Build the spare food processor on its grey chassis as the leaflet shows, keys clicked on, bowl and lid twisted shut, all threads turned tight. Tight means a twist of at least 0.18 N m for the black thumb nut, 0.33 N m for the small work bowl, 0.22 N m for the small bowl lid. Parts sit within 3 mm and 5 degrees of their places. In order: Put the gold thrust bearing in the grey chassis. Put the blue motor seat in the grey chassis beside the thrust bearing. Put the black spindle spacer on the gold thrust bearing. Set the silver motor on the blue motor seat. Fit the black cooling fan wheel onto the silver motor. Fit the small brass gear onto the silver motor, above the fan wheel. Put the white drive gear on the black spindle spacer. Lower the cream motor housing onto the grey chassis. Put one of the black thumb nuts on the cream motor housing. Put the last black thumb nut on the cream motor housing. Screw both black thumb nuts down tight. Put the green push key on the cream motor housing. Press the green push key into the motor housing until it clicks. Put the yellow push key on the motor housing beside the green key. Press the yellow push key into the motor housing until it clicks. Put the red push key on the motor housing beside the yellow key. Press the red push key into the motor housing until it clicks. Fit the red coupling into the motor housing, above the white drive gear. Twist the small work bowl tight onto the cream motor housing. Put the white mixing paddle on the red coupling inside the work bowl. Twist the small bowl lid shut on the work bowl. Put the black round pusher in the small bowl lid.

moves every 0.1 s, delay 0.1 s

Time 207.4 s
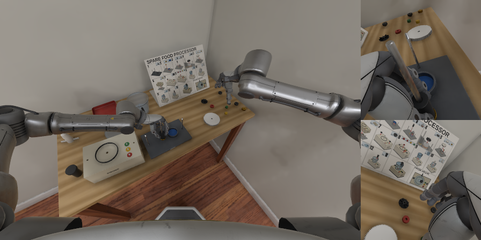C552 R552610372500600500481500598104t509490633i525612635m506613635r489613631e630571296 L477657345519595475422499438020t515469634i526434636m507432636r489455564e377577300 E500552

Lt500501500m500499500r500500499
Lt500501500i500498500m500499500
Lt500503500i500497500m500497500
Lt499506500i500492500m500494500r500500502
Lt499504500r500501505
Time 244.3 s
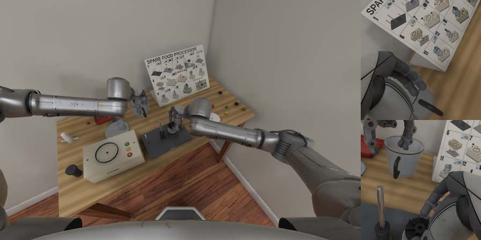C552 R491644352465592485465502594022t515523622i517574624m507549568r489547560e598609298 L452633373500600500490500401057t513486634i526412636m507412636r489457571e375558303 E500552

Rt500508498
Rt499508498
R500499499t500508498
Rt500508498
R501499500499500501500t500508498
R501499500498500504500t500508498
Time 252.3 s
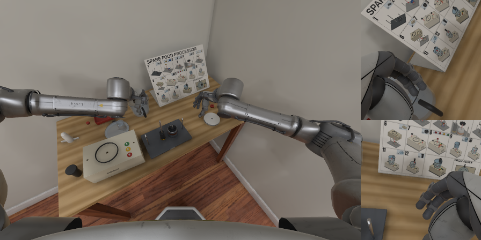C552 R530634368470595489489509599046t514520634i525587635m506578635r489543571e620592295 L452633372500600500490500401057t513486634i526412636m507412636r489457571e374558303 E500552

R549511516502508493500t500503500i500489500m500496500
R550511517501509494500t501503500i500495500
R550510518501509494500i500495500e512492492
R549510517502508493500t501508498i500497499m500496499r500500499e510492494
R549510517502508493500t500501500i500499500m501500500r500501500e508494495
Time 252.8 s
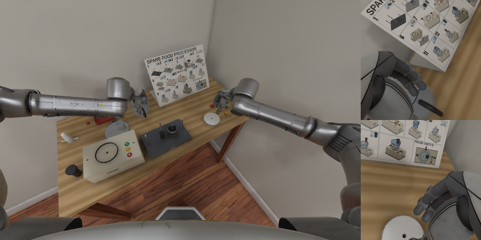C552 R558640378480598495506507600031t515527634i525575635m506574635r489543571e628588289 L452633373499600500490500401057t513486634i526412636m507412636r489457571e374558303 E500552

R548511517502509494500i500499500r500501500
R549510517502509494500r500500501
R549510517501508493500m500501500
R549510517502508493500
R548511517502509493500
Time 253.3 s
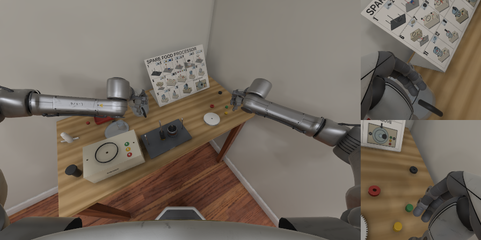C552 R585646388491600499521503598032t515526634i525574635m507575635r489544572e631587286 L452633372499600500490500401057t513486634i526412636m507412636r489457571e374558303 E500552

R548512517502509493500e497500504
R542512515502508494500
R533511512502506495500
R520509507501503497500
R507504502
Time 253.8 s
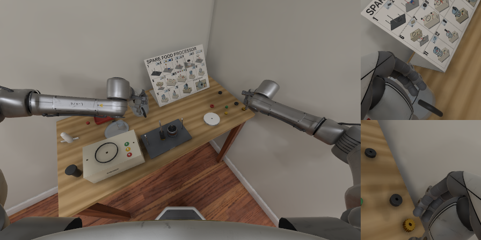C552 R605653395500600501533499594032t515526634i525574635m507575635r489544572e629588287 L452633372499600500490500401057t513486634i526412636m507412636r489457571e374558303 E500552

hold
hold
hold
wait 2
R499499499
hold
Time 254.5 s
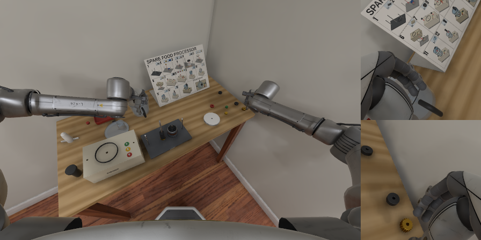C552 R605653395500600501533499594032t515526634i525574635m507575635r489544572e629588287 L452633372499600500490500401057t513486634i526412636m507412636r489457571e374558303 E500552

hold
R499498499
hold
R500500500
R502509506
R504518512
R504522514
R503522512
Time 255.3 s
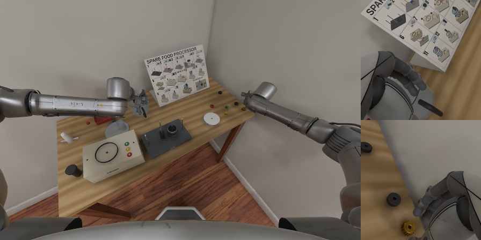C552 R607660400500600501533499594032t515526634i525574635m507575635r489544572e624591291 L452633372499600500490500401057t513486634i526412636m507412636r489457571e374558303 E500552

R502519506
R501515500
R500508498
hold
hold
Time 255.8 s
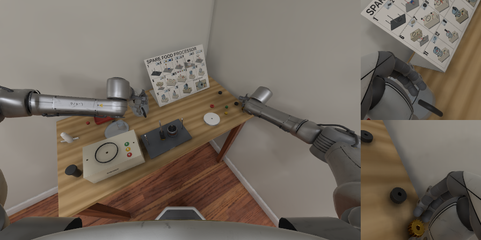C552 R608666402500600501533499594032t515526634i525574635m507575635r489544572e621595292 L452633372499600500490500401057t513486634i526412636m507412636r489457571e374558303 E500552

hold
Rt501504500i500497500m500497500
Rt501506500i500496500m500495500
Ri500496500
R500500499t501505500i500496500m500495500
Rt501505500i500496500m500495500
Rt501505500i500495500m500495500
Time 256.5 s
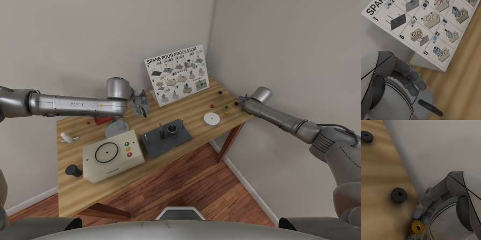C552 R608666402500600501533499594022t515531635i525569635m507568635r489544572e621595292 L452633373499600500490500401057t513486634i526412636m507412636r489457571e374558303 E500552

Rt501506500i500495500m500495500
Rt500501499i500495500m499500500
Rt500501499i500497500m500501500
Rt501508498i500499499m500497499r500500499
Rt502513497i499498498m500494498r500500497
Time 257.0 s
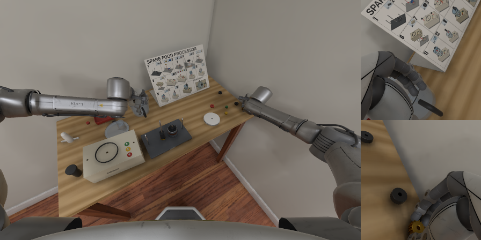C552 R608666402500600501533499594018t515531635i526564636m507567636r489544572e621595292 L452633373499600500490500401057t513486634i526412636m507412636r489457571e374558303 E500552

Rt502517496i499496498m499493497
Rt501514496i499495498r500500497
Rt501513496r500500497
Rt501513497i499494499r500500497
Rt501513497r500500497
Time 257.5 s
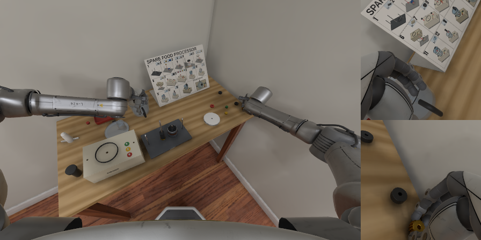C552 R608666402500600501533499594015t516534634i526565635m506566635r489544567e621595292 L452633373499600500490500401057t513486634i526412636m507412636r489457571e374558303 E500552

Rt501513497r500500497
R499493499t501513496r500501497
R498479498t501513497r500501497e505490502
R493465496t501511497i499495498m500494498r500501497e511482501
R485457492500498500500t500510497i499496498m500495498r500501498
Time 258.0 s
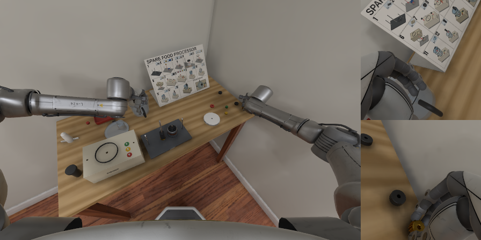C552 R607661401500600502533498594015t516534635i526565636m506566635r489545562e624591291 L452633372499600500490500401057t513486634i526412636m507412636r489457571e374558303 E500552

R474459488500495500500t500511497i499495498m500494498
R465465484500494500500t500512496r500502499
R458475482499493500500t500513496i499494498m500493497
R455482481499492500500t500513496
R453487480499492500500t500512497e497498504
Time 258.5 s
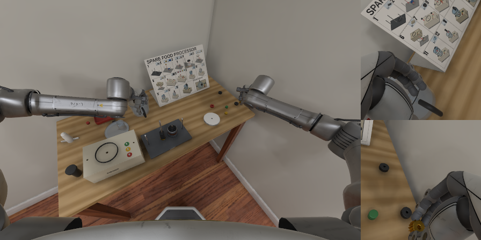C552 R590644394501600502524498597015t516534634i525565635m507566636r489547560e628586290 L452633372499600500490500401057t513486634i526412636m507412636r489457571e374558303 E500552

R452491478499492500500t500512496
R452492478500491501500t500513496
R452493478500491501500t500513496
R451493478499492500500t500513497
R452493479499492500500t500513497e485504513
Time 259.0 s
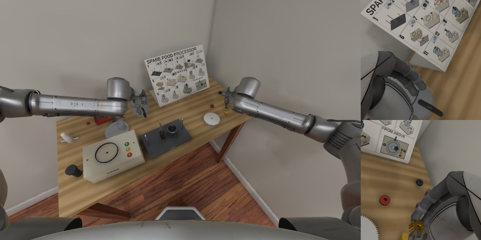C552 R564640383500600502509498600015t516534634i525564635m507566635r489547560e624589293 L452633372499600500490500401057t513486634i526412636m507412636r489457571e374558303 E500552

R452493479499491500500t500513497e485503513
R453492479500491500500t500513496e483505513
R452492479500492501500t500513496e480507514
R452493479499492501500t500513496e478507515
R453493479499492500500t500513496e476507515
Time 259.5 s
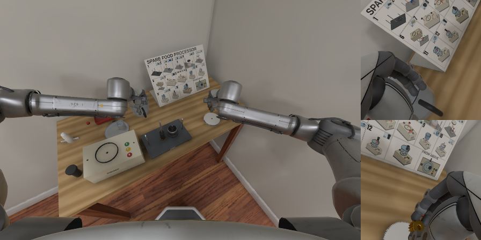C552 R538636373500600502493498600015t516534635i525564635m507566635r489547560e615592299 L452633372499600500490500401057t513486634i526412636m507412636r489457571e374558303 E500552

R453493479500492500500t499512496e475506515
R453493479500492500500t499511497i499495499m500494498e473505516
R453493479500492500500t499512497e471505516
R453494478500491500500t499511498e469506514
R454496479499491501500t499512497m500493497e469505513
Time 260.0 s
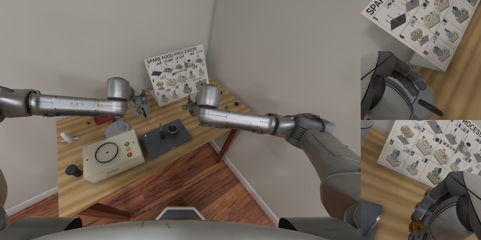C552 R513633362500600502479498598015t516534635i525565635m507566636r489547560e601595307 L452633372499600500490500401057t513486634i526412636m507412636r489457571e375558303 E500552

R455501479499492501500t499511497e468506511
R458508481500493500500t499510497i500496498m500494497e468509508
R467516485500494500500t499509498e475512502
R481522490t499510497m499495498e486513497
R494519495500499501500t499511497i499497499
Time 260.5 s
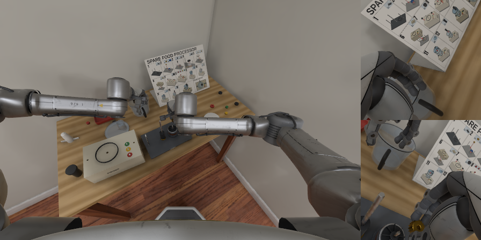C552 R491637353500600501466499594015t516533635i526564635m507565635r489547560e587600310 L452633372500600500490500401057t513486634i526412636m507412636r489457571e375558303 E500552

R500510498t499511497
Rt499510497
Rt499509497
Rt499509497
Rt499509498
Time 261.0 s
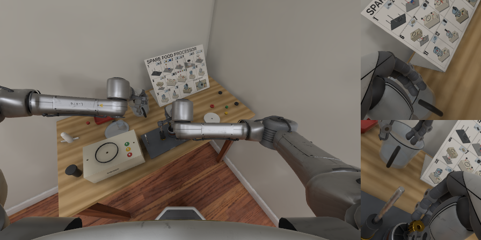C552 R490642352499600501465499594015t516534634i526564635m506566635r489547560e586602310 L452633372500600500490500401057t513486634i526412636m507412636r489457571e375558303 E500552

Rt499509498
Rt498509498
Rt498510498
Rt498510497
Rt498510497
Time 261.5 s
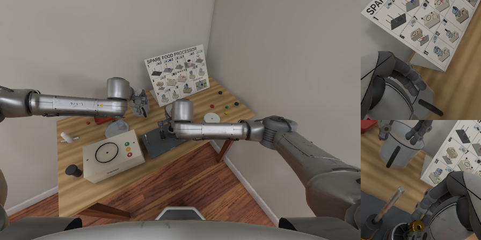C552 R490642352499600501466499594015t516534635i526564635m506566635r489547560e586602309 L452633372500600500490500401057t513486634i526412636m507412636r489457571e375558303 E500552

R502499498t498509497
Rt498509498
R502499499t498509498
Rt498509498
Rt498510497
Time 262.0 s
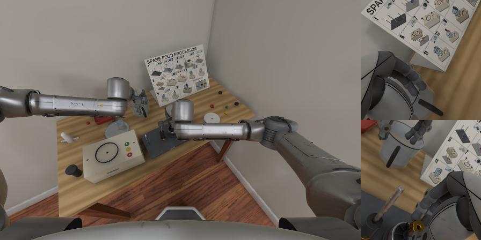C552 R491642352499600501466499594015t516533635i526564635m506566635r489547560e587602309 L452633372500600500490500401057t513486634i526412636m507412636r489457571e375558303 E500552

R501500499t498510497
R501502499t498510497
R502504499t498509498
R502504499t498509498
R501504499t498509498
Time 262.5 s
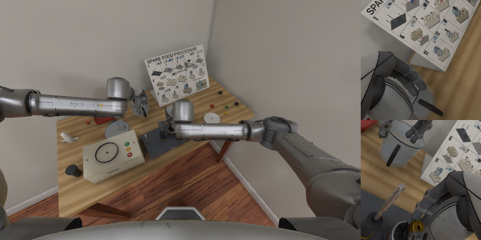C552 R491643352500600501466499594015t516533635i526564635m506566635r489547560e587602309 L452633372500600500490500401057t513486634i526412636m507412636r489457571e375558303 E500552

R500505499t498510497
R501505499t498510497
Rt498510497
R501500499t498509498
Rt498509498
